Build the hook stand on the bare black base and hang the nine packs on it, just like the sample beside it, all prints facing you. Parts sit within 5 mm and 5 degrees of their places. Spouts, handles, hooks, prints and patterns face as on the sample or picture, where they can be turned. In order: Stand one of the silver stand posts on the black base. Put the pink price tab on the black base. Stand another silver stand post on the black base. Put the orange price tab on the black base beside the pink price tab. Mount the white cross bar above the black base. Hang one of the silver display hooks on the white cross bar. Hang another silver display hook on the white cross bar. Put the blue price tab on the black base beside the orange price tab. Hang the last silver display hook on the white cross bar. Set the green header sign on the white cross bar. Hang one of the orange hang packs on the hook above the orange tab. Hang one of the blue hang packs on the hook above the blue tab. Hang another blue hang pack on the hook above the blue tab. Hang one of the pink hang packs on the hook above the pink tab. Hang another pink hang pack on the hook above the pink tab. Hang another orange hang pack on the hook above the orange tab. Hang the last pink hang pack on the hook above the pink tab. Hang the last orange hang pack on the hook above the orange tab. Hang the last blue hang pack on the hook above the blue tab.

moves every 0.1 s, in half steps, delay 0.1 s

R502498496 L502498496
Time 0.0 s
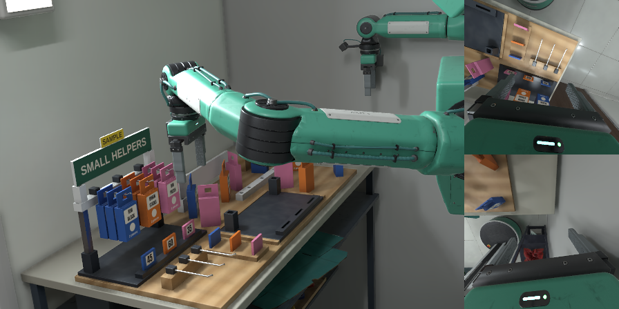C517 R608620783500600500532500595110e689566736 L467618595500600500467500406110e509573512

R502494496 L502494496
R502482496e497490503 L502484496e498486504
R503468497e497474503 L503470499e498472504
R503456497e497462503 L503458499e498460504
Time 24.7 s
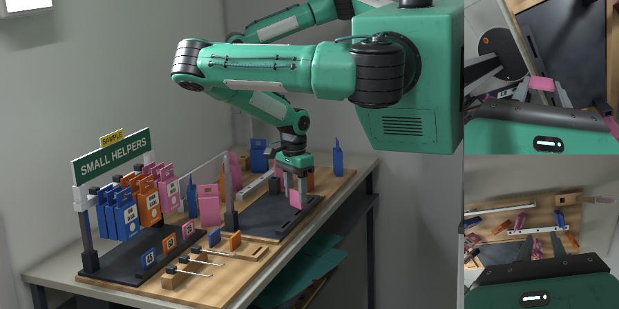C517 R498620757500600501541499591036e589541755 L532662657500600500454500589049e477556603

R512498579e497512501 L519502528500538500500
R513498577502498501500e496514500 L518502529500538500500
R515500576e491518501 L518502529500538500500
R515500572 L516500529502538501500
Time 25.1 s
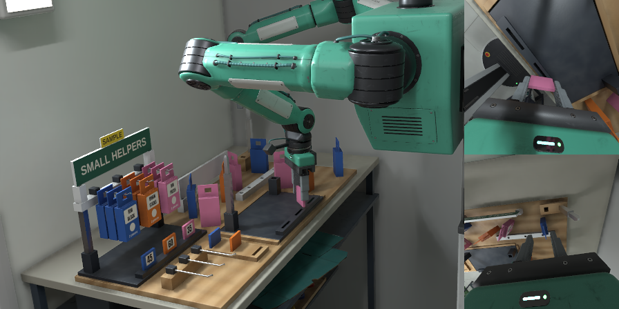C517 R500621773500600501540499591036e590543755 L535663663500600500478500598049e480557608

R516498564 L516500529502538501500
R515498556 L516502529500538500500e518506525
R512498544 L518502529500538500500e519504526
R507498529502498501500 L518502529500536500500e521506527
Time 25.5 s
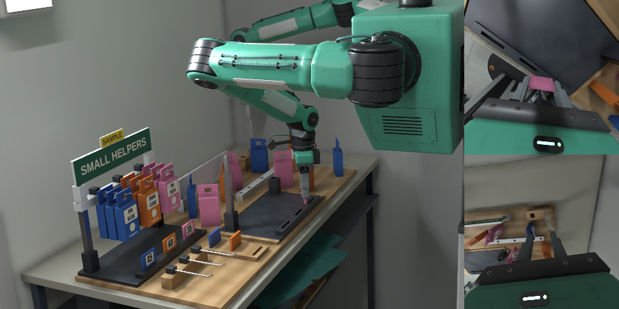C517 R503621788500600501540499592036e589546756 L539664670500600500507500600049e484558613

R505498513 L519502528500536500500e518512523
L516498529502538501500
L515500526503536499500e513526514
L514500523500532500500e505536504
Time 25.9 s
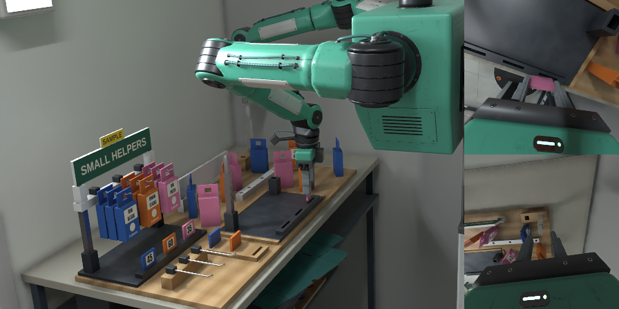C517 R503621793500600501539499592036e589547756 L542664677500600501534500594049e489559619

L507500514500518500500e502530501
hold
L501496498502500501500
L502498496
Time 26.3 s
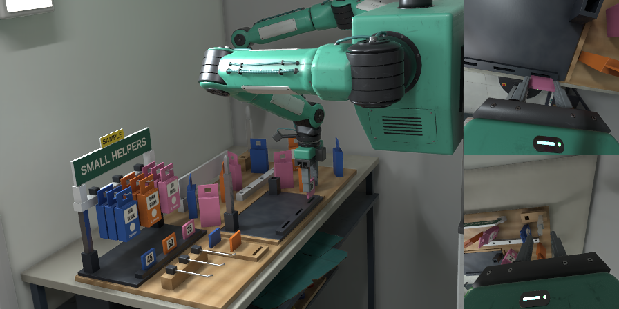C517 R503621792500600501539499592036e589547756 L544664681500600501548499588049e490564619

hold
hold
hold
R501498494 L500500496
R499496491 L499498493
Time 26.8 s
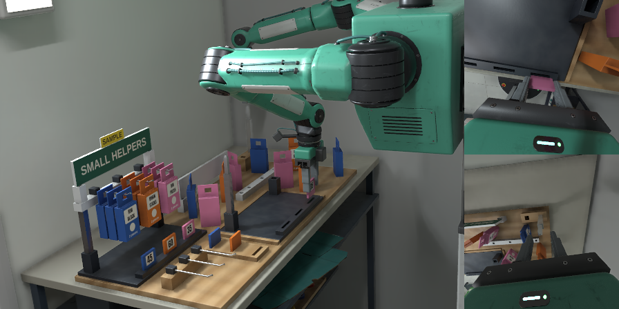C517 R503621792500600501539499592036e589547756 L544664681500600501548499588049e489564619

L501498494
hold
hold
hold
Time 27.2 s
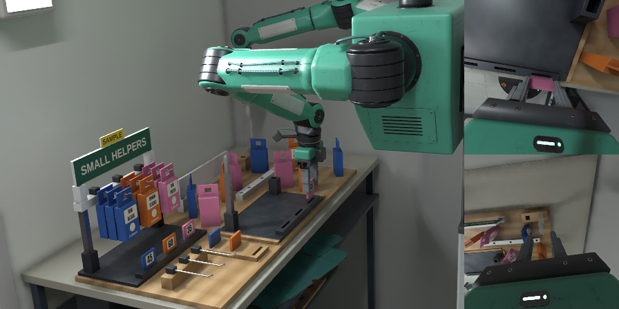C517 R503621792500600501539499592036e589547756 L544664680500600501548499588049e489564619

R500520496 L501506498498502499500
R500542496 L502516496
R499556497 L502518496498500499500
R501556498500502500500e474532495 L499516497
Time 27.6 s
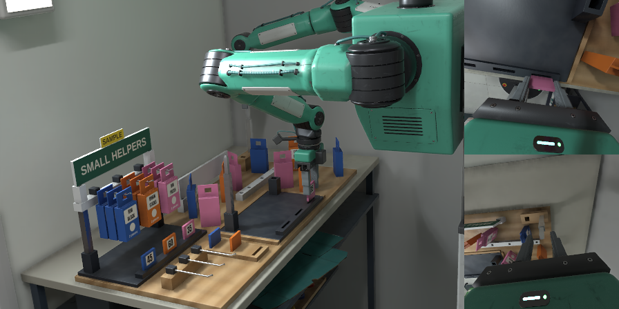C517 R503627792500600501539499592036e588549756 L544667680500600500549500587049e490565619

R502556496e475528493 L499516497
R502554496500500500500 L502516496
R502544496 L502510496
R502532496
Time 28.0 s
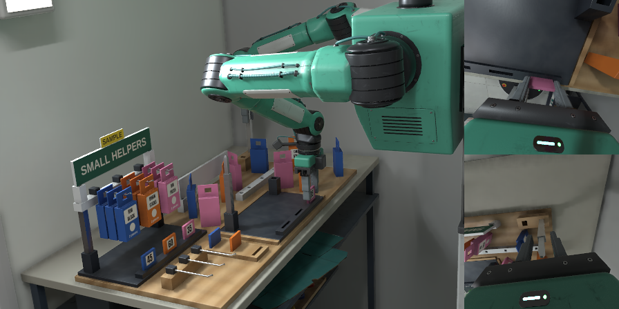C517 R503641792500600501540499592036e585556755 L544671680501600500548500588049e490568620

R502514496
hold
hold
hold
hold
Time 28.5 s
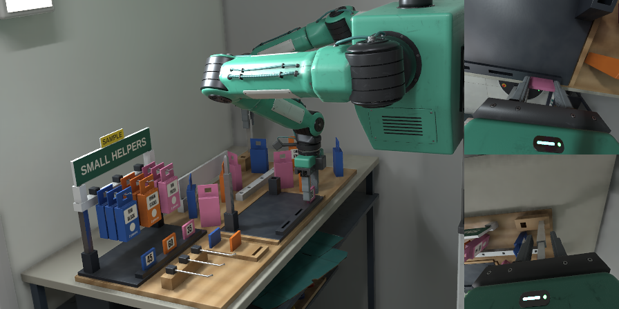C517 R503643792500600501540499592036e584558755 L544671680501600500548500588049e490568620

R502498496500500500475 L501500498500500500517
hold
hold
hold
R502492496 L500494496
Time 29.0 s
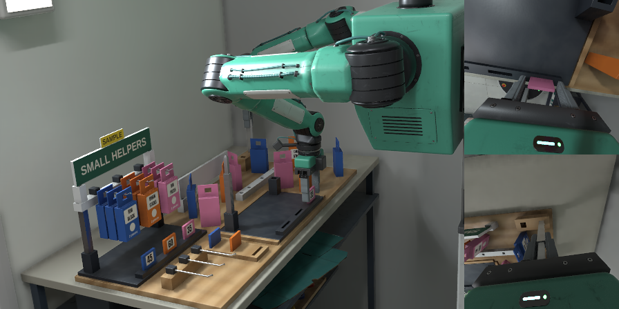C517 R503643792500600500540500592016e584558755 L544671680501600500548500588066e490568620

R502478496500500500494 L500480496
R502460496 L500464496
R502446496 L498458488
R502438494 L494460478
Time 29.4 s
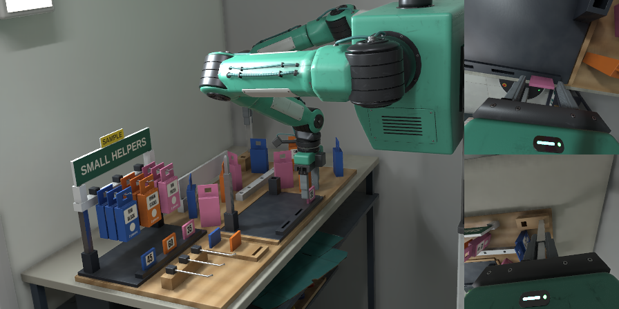C517 R503638792500600500540500592016e586555755 L544666680501600500548500588066e489565618

R504422485e508464501 L486466461e474470474
R507414468500502500500e516454503 L477472447e467470464
R513414445e529448504 L470478433e460472450
R518424423500502500500 L462482425e460476441
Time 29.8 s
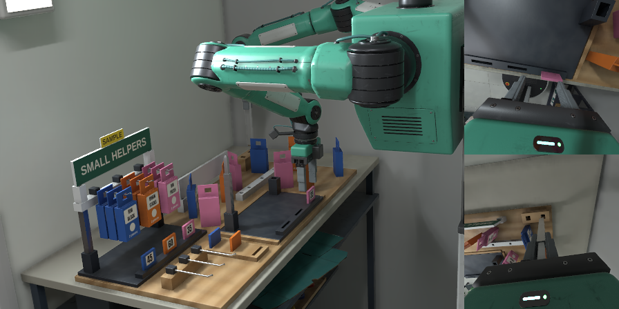C517 R504622788500600501540499591016e592544756 L540659671501600500548500588066e482558610

R522434409 L454484426500498500500e457480432
R519444404500502500500 L443486430e458478425
R519452399499504497500 L436486436e462476425
R518456397 L429484443e467474425
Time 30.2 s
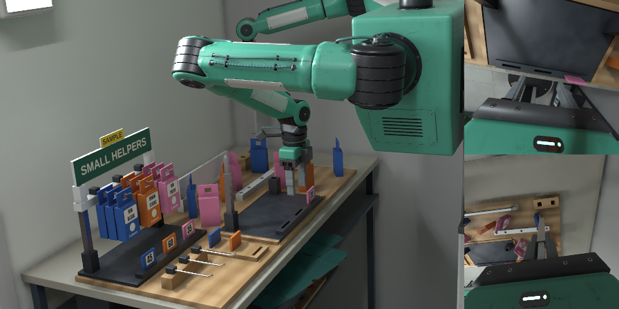C517 R508610771499600502541499591016e600537757 L531657658501600500548500588066e475554599

R517462394498502499500 L425486451
R515468393 L423488452
R516484392500502500500 L424494448500498500500
R517504390 L429500443
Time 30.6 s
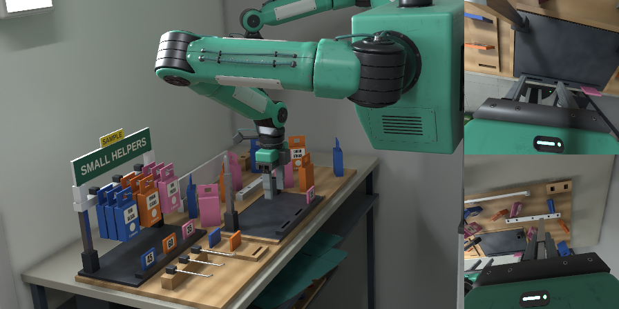C517 R511602750500600502543499590016e604531757 L514654647501600500548500588066e469549582

R517528394498502499500e483496495 L435508439e486494426
R517544400498504499500 L441514435e490500428
R518556408 L447518431499498502500e488526412
R516564411 L454522430e490536411
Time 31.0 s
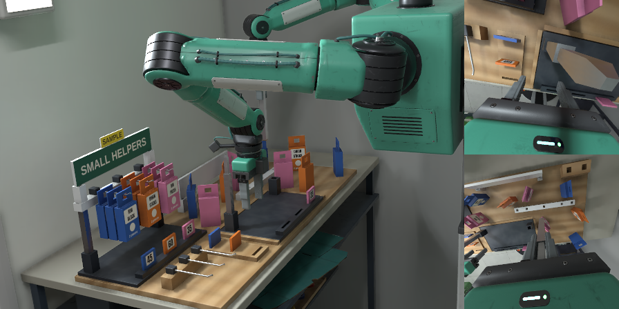C517 R515608728500600502545498589016e602530756 L500656634501600500547499588066e465548565

R514564421500502500500 L460524435e495536420
R514562432 L469526441e499538426
R511550448 L477520451e502530440
R509536465 L485514465
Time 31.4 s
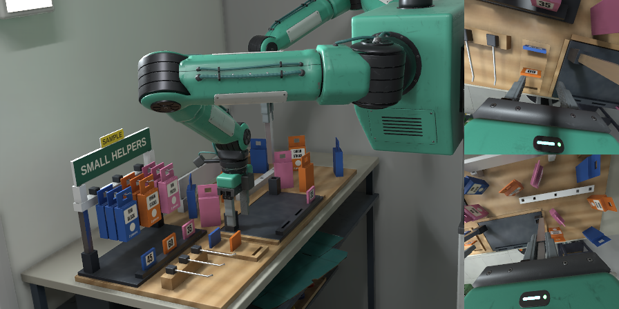C517 R518623710500600502546498589016e592534754 L490662619500600500546500589066e464557543

R505516483 L494508482
hold
hold
hold
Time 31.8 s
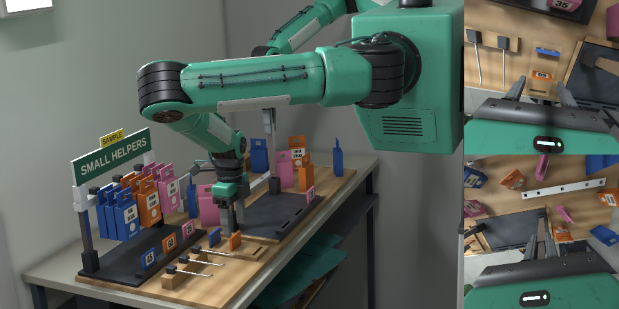C517 R519627707500600502546499589016e590534754 L488663616500600500546500589066e464558541

L501498498
hold
R503498499
hold
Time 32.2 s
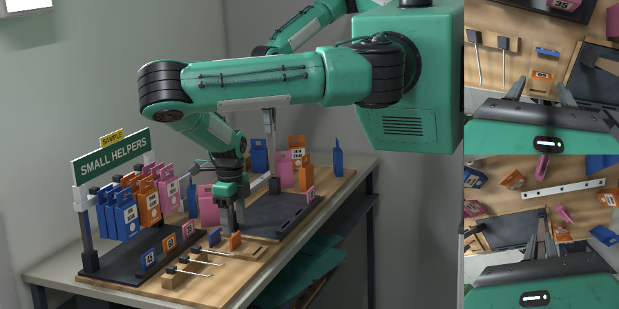C517 R519627707500600502546499589016e590534754 L488663616500600500546500589066e464558541

R502498501
hold
R503498499
hold
R503504499499502502500 L503510499502500501500
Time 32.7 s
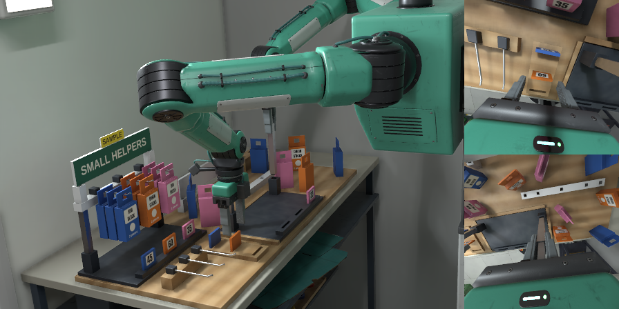C517 R519627707500600502546499589016e591535754 L488663616500600500546500589066e464558541

R504514500 L504532500
R504524500 L504546500
R503528499 L502544501e502550501
R501534498 L500528500e503544493
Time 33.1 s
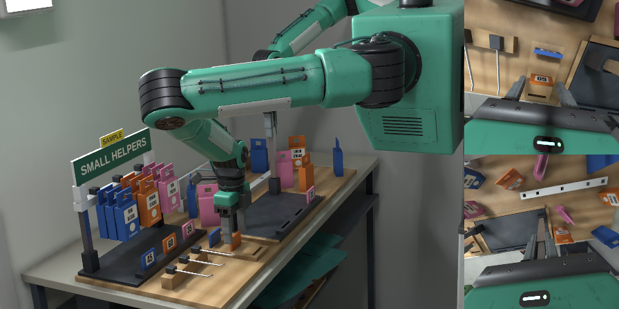C517 R519631707499600501547500588016e590537754 L489671616500600500546500589066e464565542

R502542496 L501512498e502524494
R503544497
R503538499e495544507
R503526499e499540506
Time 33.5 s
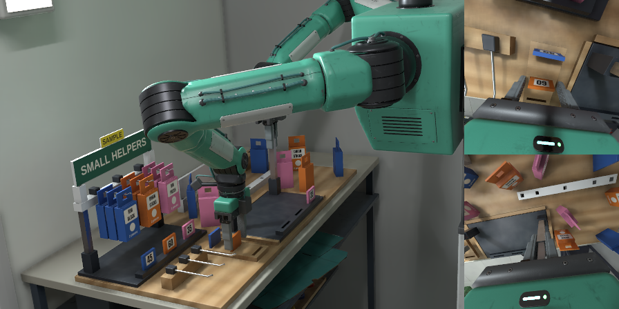C517 R519640707499600501547499588016e588541754 L489673616500600500546500589066e465567541

Re502524505
R503500499
hold
L502500496
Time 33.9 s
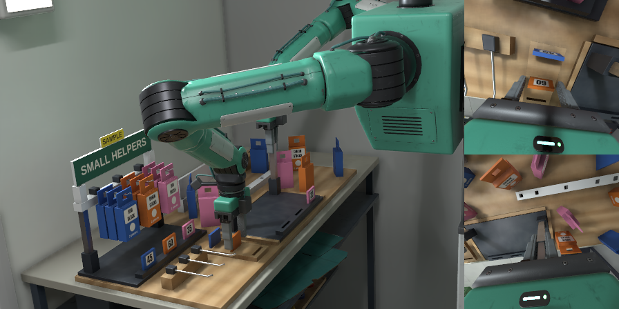C517 R519642707499600501547500588016e589546755 L489673616500600501546500589066e465567541

R501500498500500500520 L501500498500498500480
hold
hold
hold
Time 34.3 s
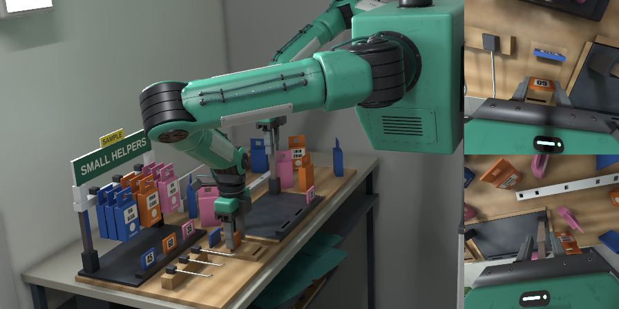C517 R519642707499600501547500588036e588546755 L489673616500600500545500589049e465568541

R503486499 L503488499
R503468499 L503474499
R503448499 L504468500500492500500
R503436499e512468498 L506470502500476500500
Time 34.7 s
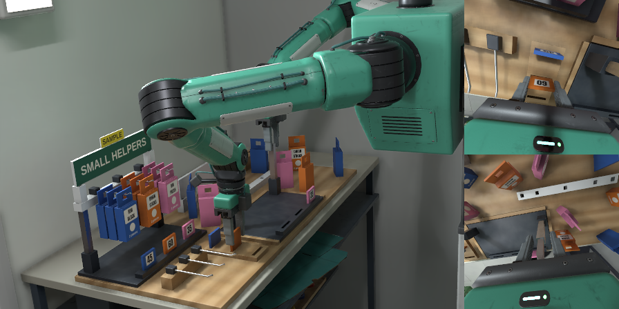C517 R519638707499600501547500588036e589545756 L489670616500600500545500589049e465566540

R503430499500496500500e512464497 L509474508500466500500
R501434503500492500500e512468497 L514480513500462500500
R500442511500486500500e515480500 L517486516500462500500
R499454517500478500500e514488502 L519492517500462500500
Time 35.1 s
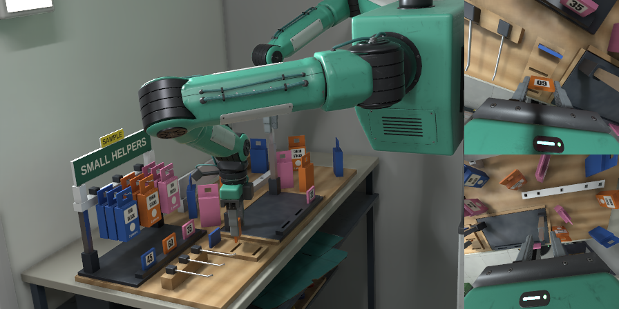C517 R519624708499600501543500590036e593538755 L491665619500600500521500598049e465565540

R500466526500474500500 L520496519500462500500
R498478534500472500500 L520496519500462500500
R497488538500472500500 L520498519500464500500
R494500539502472501500 L522500520500462500500
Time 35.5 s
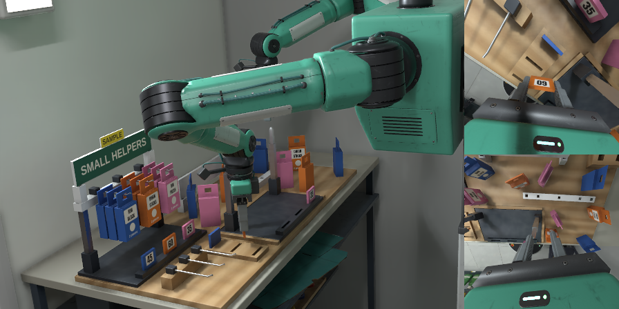C517 R518618714499600501525500597036e598536756 L495664623500600500493500600049e464568544

R492510538502472501500 L521502518500462500500
R493518536501474498500 L521500518500462500500
R494524530501474498500 L518498519502462501500
R493528527502472501500e491512501 L521500518500462500500
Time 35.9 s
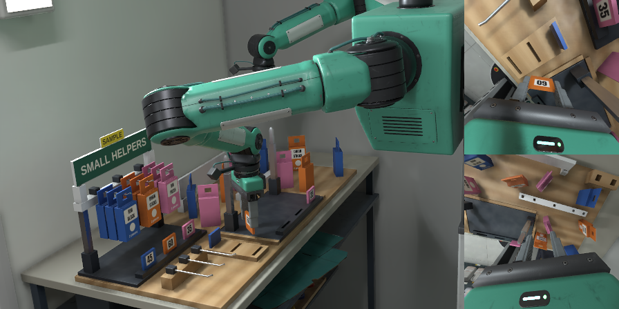C517 R516621723500600501505499600036e600539758 L499665627500600500465500594049e464571549

R492532525502472501500 L521500518500462500500
R492534523500472500500 L520498519500462500500
R493536521500472500500 L521498518500462500500e501512522
R492536518502472501500 L521498518502464501500e501510522
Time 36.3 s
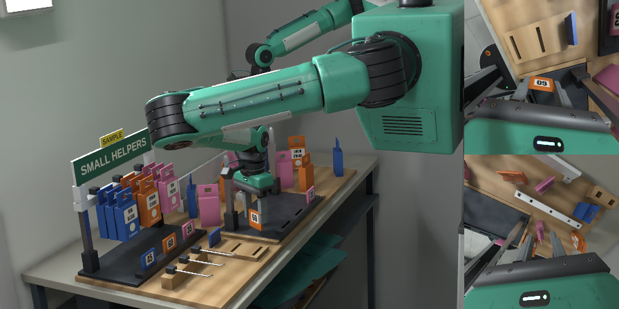C517 R514628728500600501483499599036e599542758 L503665632500600500440500580049e465575553

R493536517502472501500 L521496518502464501500
R496538515500472500500 L521496518500462500500
R496538515499472502500e487518499 L519496517500462500500
R498538514500474500500 L521496518501462498500
